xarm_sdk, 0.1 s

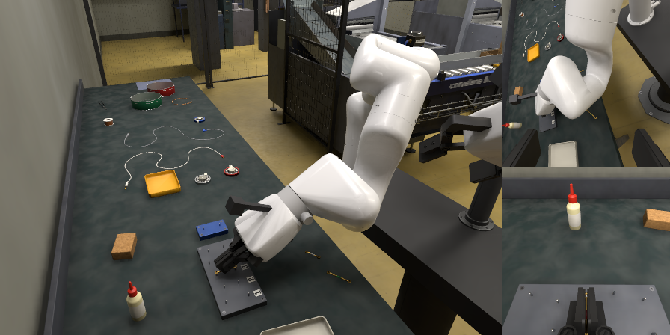R 645 -37 45, 84 -7 -54, -8 -100 0, 2. L 374 162 286, 9 -71 -69, -85 31 -42, 89. Camera 815 418 529, -38 -78 -51, -89 45 -2
right.set_servo_cartesian([645.4, -37.1, 44.5, -179.8, -57.1, -4.9])
right.set_gripper_position(18)
left.set_servo_cartesian([374.3, 162.3, 286.1, -148.6, -35.6, -129.4])
left.set_gripper_position(850)

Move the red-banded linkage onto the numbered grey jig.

right.set_servo_cartesian([645.0, -36.7, 40.3, -179.9, -57.0, -4.8])
right.set_gripper_position(0)
left.set_servo_cartesian([374.3, 162.3, 286.1, -148.6, -35.5, -129.4])
